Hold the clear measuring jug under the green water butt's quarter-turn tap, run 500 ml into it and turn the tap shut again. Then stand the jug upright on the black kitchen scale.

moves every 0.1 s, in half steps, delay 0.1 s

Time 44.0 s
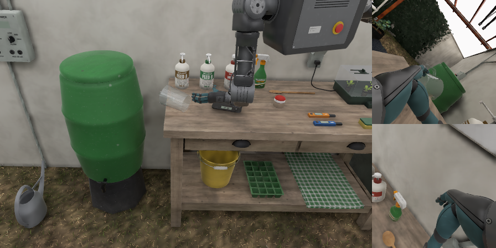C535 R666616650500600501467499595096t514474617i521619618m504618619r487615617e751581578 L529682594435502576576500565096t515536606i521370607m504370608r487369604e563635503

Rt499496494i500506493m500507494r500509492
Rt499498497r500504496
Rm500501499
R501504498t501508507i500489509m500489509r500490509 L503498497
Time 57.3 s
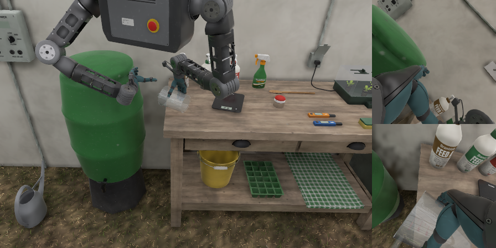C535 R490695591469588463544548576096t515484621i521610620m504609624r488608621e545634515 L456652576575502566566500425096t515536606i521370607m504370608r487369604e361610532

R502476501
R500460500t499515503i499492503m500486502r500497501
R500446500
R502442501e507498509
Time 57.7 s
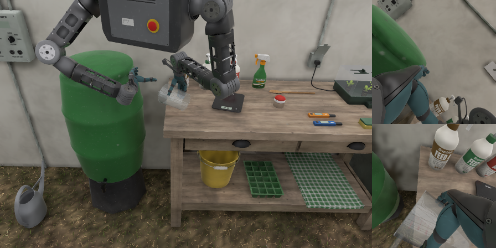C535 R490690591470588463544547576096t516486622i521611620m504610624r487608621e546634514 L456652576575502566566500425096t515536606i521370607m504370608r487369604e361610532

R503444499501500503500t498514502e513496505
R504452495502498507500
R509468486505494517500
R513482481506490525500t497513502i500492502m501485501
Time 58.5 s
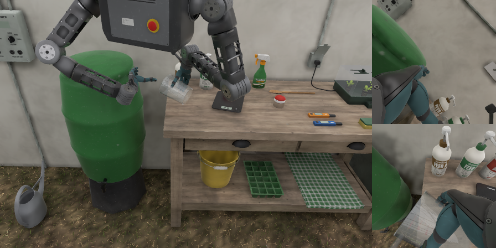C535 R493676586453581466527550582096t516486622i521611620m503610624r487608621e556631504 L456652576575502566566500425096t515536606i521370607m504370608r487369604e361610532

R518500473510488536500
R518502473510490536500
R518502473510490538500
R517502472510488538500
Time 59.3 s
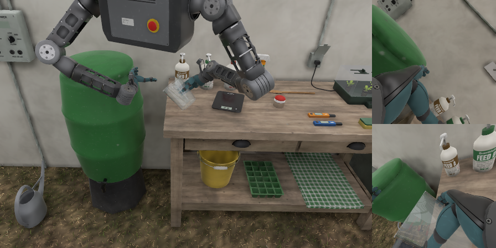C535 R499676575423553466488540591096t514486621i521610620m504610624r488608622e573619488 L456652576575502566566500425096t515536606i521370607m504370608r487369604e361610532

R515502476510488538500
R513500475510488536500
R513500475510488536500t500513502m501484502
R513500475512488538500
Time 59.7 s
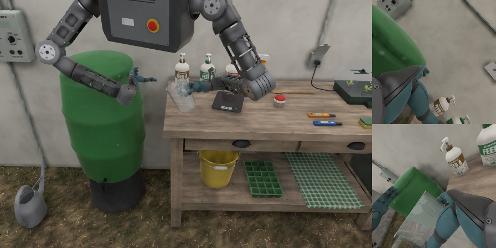C535 R503676569414534462471528592096t514486621i521610620m504610624r487608622e572619485 L456652576575502566566500425096t515536606i521370607m504370608r487369604e361610532

R515502476512488538500
R513502475510488536500
R513500477509490533500
R511500481509490529500
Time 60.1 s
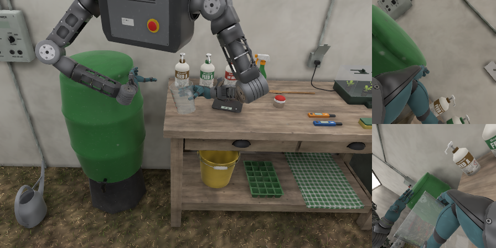C535 R506675564411514457458511590096t515485621i521610620m504610624r487607622e566623487 L456652576575502566567500425096t515536606i521370607m504370608r487369604e361610531

R509502486506492519500
R505500493502496511500
R501500496
hold
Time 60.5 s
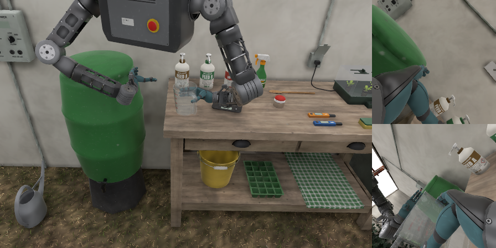C535 R508675561412502453453500588096t515485621i521610620m504609624r487607622e563625490 L456652576575502567567500425096t515536606i521370607m504370608r487369604e361610531

hold
R500504500
R500512500
R500524500
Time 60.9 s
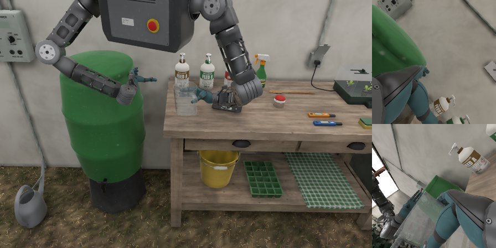C535 R508676560412502453453500588096t515485621i521610620m504609624r487607622e563625490 L456652576575502566566500425096t515536606i521370607m504370608r487369604e361610531

R500532500
R500540500500498500500
R498542499
R499538502
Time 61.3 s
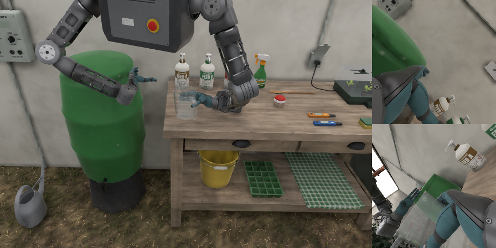C535 R508683560412502452452500588096t515485621i521610620m504609624r487607622e561628494 L456652576575502566567500425096t515536606i521370607m504370608r487369604e361610532

R500530500
R500522500
R500514500
R500510500
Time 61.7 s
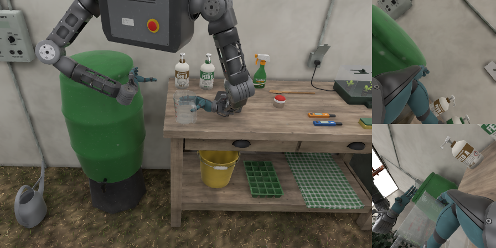C535 R507689560412502452452500588096t515485621i521610620m504609624r487607622e558630498 L456652576575502567567500425096t515536606i521370607m504370608r487369604e361610531

hold
hold
R500502500t497514503i500492503m501485502
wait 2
Rt497511503i500495502m500490502r500499500
Rt499504501i500499500m500497500
Rt500499499i500502499m500501499r500502499
Rt500497498i500504498m500504498r500504498
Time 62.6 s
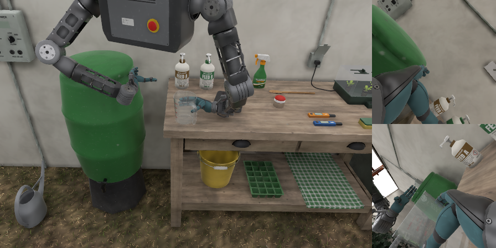C535 R508690561412502452452500588096t517484621i522610620m505609625r488607622e557630499 L456652576575502566566500425096t515536606i521370607m504370608r487369604e361610532

Rt498495497i500505496m500505497r500505497
Rt498493496i500508495m500510493r500511493
Ri499505498m500507495r500508495
Rt497497498i499502500r500506496
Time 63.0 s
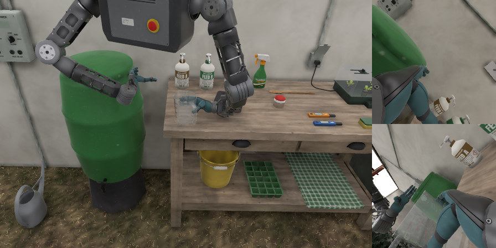C535 R508690560412502452452500588096t515477617i522617616m505617619r488615616e557630499 L456652576575502566566500425096t515536606i521370607m504370608r487369604e361610532

Rt500499499m499501499
hold
hold
R503498503 L503500499500502500500
R509496505 L504502499500506500500
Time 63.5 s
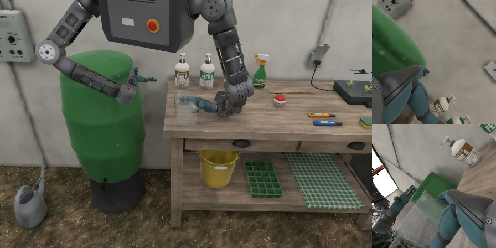C535 R508690561412502452452500588096t515475616i521618617m504619617r488619614e557630499 L456652576575502566566500425096t515536606i521370607m504370608r487369604e361610532

R519492511 L511504500500512500500
R531486515 L516506497500516500500
R539482521 L518508496500520500500
R547478523 L521510495500524500500
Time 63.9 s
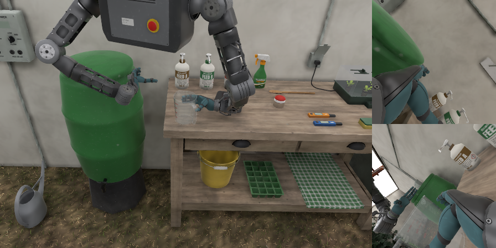C535 R512687563412502452452500588096t515475616i521618617m504619617r488619614e559629500 L458653576580502559559500420096t515536606i521370607m504370608r487369604e360610534

R555476531 L523510496500524500500
R562472533 L523510496500524500500
R568468535 L525510496500524500500
R568466535503500499500 L522510497500524500500
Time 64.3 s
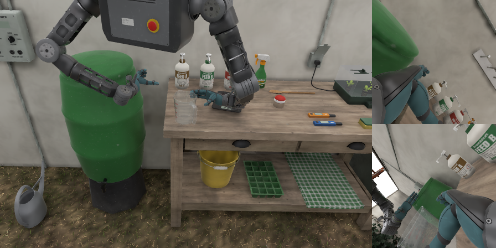C535 R524682569412502452452500588096t515475616i521618617m504619617r488619614e564628504 L464655574589502545545500410096t515536606i521370607m504370608r487369604e358610539

R557466529510500495500 L523508496500524500500
R544468518519500490500 L523508496500526500500
R530470507526498486500e530482483 L523510496500526500500
R518472498531498484500 L525510496500524500500
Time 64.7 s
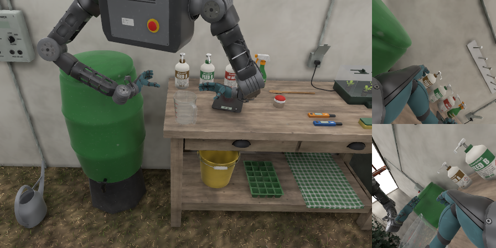C535 R535675575413511453452494588096t515475616i521618617m504620617r488619614e569625507 L469657573596502528528500404096t515536606i521370607m504370608r487369604e357611545

R511472493534500483500 L525510496500524500500
R509472493534500483500 L523510496500524500500
R508472495536498483500 L522510497500524500500
R508472495537498481500 L524508498500524500500
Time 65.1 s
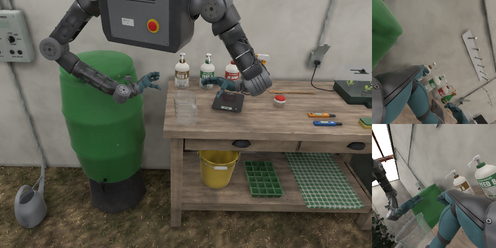C535 R538670574416533457449479584096t515475616i521618617m504620617r488619614e574622500 L474659571599501511511500401096t515536606i521370607m504370608r487369604e357612551

R509474493535500481500 L525508496500526500500
R510474491534500483500 L525510494499526502500
R509472493536498483500 L525510496501524503500
R507472492536498483500 L525510496500524500500
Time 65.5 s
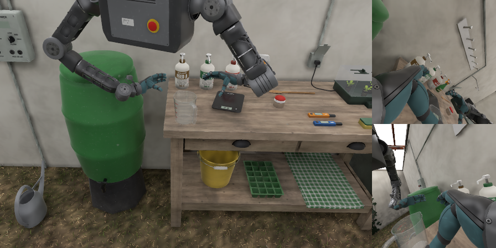C535 R540665573422554468445466576096t515475616i521618617m504620617r488619614e577618492 L479661570600502493493500400096t515536606i521370607m504370608r487369604e357613558

R508474490534500483500 L525510496500524500500
R508474490535500481500e512474462 L525512496500522500500
R510474491537498481500e509474463 L519520494500518500500
R509474493536498483500e505478463 L514530492500514500500
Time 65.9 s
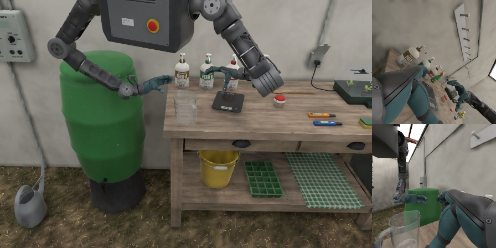C535 R542660572431571483438456565096t515475616i521618617m504620617r488619614e579613484 L484664568597502477477500403096t515536606i521370607m504370608r487369604e360615565

R507476492534500483500 L505540491500508500500
R506476489535500481500 L500548487500504500500
R509476488537498481500 L497554486
R508478490536498483500 L497554486
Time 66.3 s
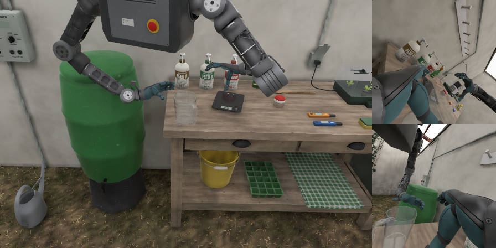C535 R544655571442581503431449552096t515475616i521618617m504620617r488619614e579608476 L485672566596501471471500404096t515536606i521370607m504370608r487369604e364618567

R507480492531498484500 L496550488
R506482494526500486500 L497544490
R504486495521500490500 L498532493
R501492496513500494500 L499518497
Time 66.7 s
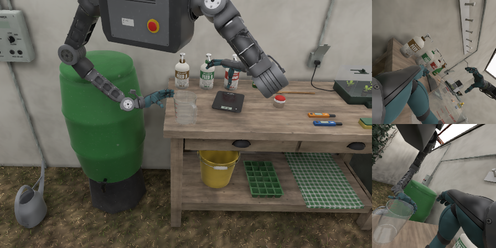C535 R546651570451585520425447540096t515475616i521618617m504620617r488619614e576606469 L485682564596501471471500404096t515536606i521370607m504370608r487369604e369622566

L499508497
hold
L500500500
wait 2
L505502498
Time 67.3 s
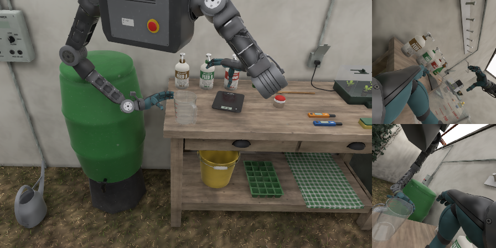C535 R546651570453585523424447537096t515475616i521618617m504620617r488619614e575605467 L485684563596502471471500404096t515536606i521370607m504370608r487369604e371623565

L513506494
L526510488
L538514482
L548516479
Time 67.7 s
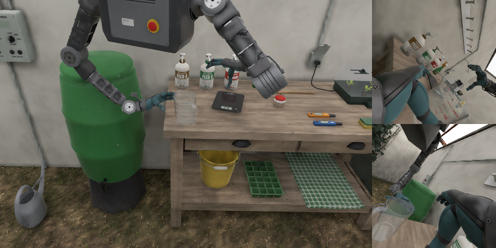C535 R546651570453585523424447538096t515475616i521618617m504620617r488619614e575605467 L487685562596502471471500404096t515536606i521370607m504370608r487369604e373625564

L551516478
L547514481
L544510484e539516493
L538506488
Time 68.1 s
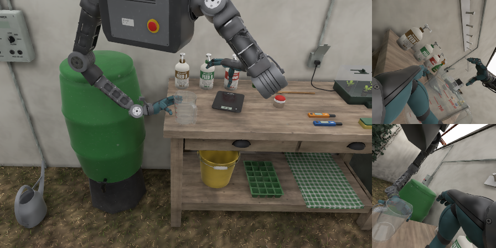C535 R546651570453585523424447538096t515475616i521618617m504620617r488619614e575605467 L497688558596501471471500404096t515536606i521370607m504370608r487369604e382630561

L533504491
L524504494
L514502497
hold
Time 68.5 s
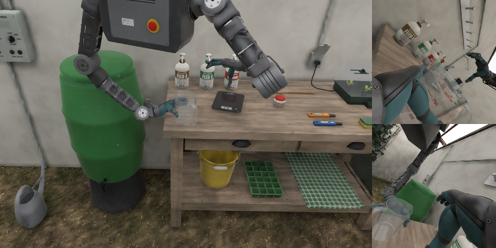C535 R546651570453585523424447538096t515475616i521618617m504620617r488619614e575605467 L504690556596502471471500404096t515536606i521370607m504370608r487369604e388632560

L501500498
hold
hold
Lt500496505i500505505m500505505r500505505
Lm500505504
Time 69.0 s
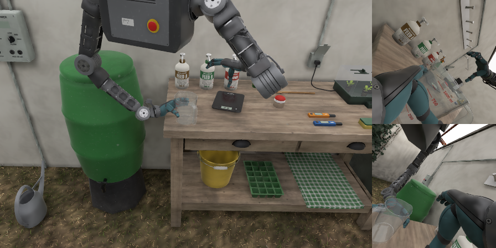C535 R546651570453585523424447538096t515475616i521618617m504620617r488619614e575605467 L505690555596502471471500404096t515536606i521370607m504370608r487369605e388632559

Lt500496504i500499499m500505504r500506505
Lt500496503i500497497m500505504r500507505
Lm500505504r500507505
Lt500497502m500505504r500506504
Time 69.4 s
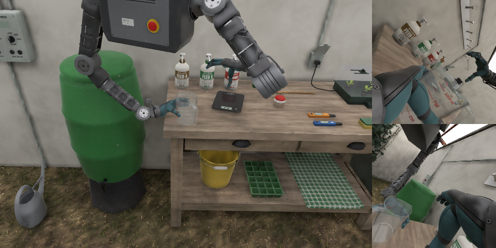C535 R546651570453585523424447538096t515475616i521618617m504620617r488619614e575605467 L505690555596502471471500404096t515531612i521371608m504377614r487377612e388632559

Lt500497502m500505504r500505504
Lm500505504r500505503
Lt500498501m500505503r500505503
Lt500498501m500506503r500506503
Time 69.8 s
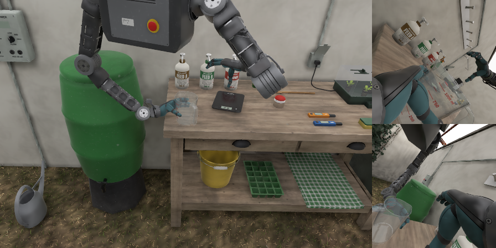C535 R546651570453585523424447538096t515475616i521618617m504620617r488619614e575605467 L505690555596502471471500404096t515527615i521371607m504383619r488384616e388632559

Lt500498501m500506503r500505503
Lt500503498m500505503r500504503
Lt500499500i500502501m500500499r500495497
Lt500494503i500504503m500500499
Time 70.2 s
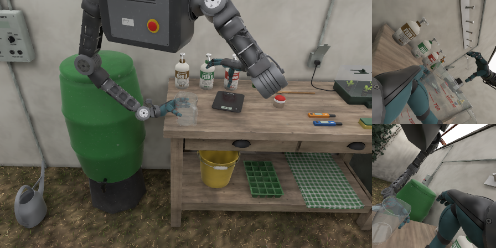C535 R546651570453585523424447538096t515475616i521618617m504620617r488619614e575605467 L505690556596502471471500404096t515527614i521371607m504389623r488390620e388632559

Lt500488505i500507504m500502499r500495497
Lt501488505i500507504m500504501r500499500
Lt500504499i500502503m500502503r500505503
Lt500503500m500496500r500506503
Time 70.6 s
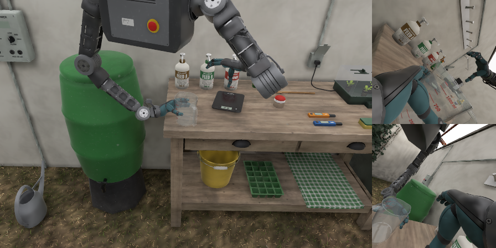C535 R546651570453585523424447538096t515475616i521618617m504620617r488619614e575605467 L505690556596502471471500404096t515515620i521378612m504390622r488384617e388632559

Lt500508497i500501502r500506503
Li500505504m500497498r500505503
Li500505504r500504502
Li500505504r500505501
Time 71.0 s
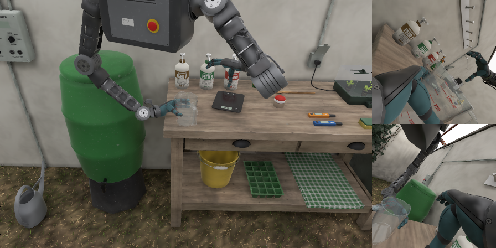C535 R546651570453585523424447538096t515475616i521618617m504620617r488619614e575605467 L505690555596502471471500404096t515523617i521380615m504386621r488392621e388632559

Li500506504r500501500
Li500507504r500499500
Li500507504
Lt500495502i500502501m500501501r500498499
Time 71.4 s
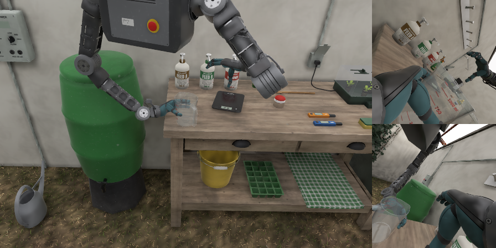C535 R546651570453585523424447538096t515475616i521618617m504620617r488619614e575605467 L505690556596502471471500404096t515524617i521387620m504386621r488393621e388632559

Lt500493503i500502500m500502501r500499500
Lt500492503i500502500m500504501r500501500
Lt500494502i500503501
Lt500493502i500504502m500504501
